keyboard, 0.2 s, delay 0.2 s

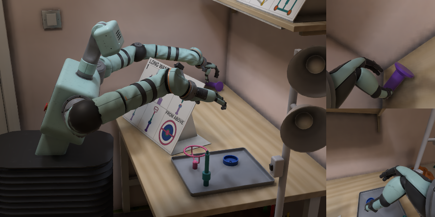R 156 548 1338, 24 69 68, 94 0 -33, 72, tips 12 -3 104, 18 82 106, 3 82 105. L 260 755 2196, 15 96 22, -77 25 -58, 48, tips 13 -9 104, 18 -70 105, 4 -70 105. Base. Camera 1555, 0 39 92, 100 0 0

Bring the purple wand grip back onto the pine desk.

R> x1 L> d1 f10 w2 x1
